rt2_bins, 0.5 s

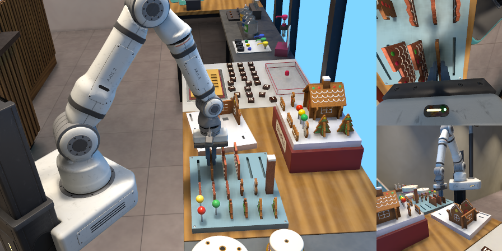R 422 -188 38, 0 0 -100, -65 76 0, 7. Base. Camera -428 -853 874, 63 56 -54, 64 -77 -6

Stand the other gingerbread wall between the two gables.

0 128 128 148 128 128 128 254 128 128 128
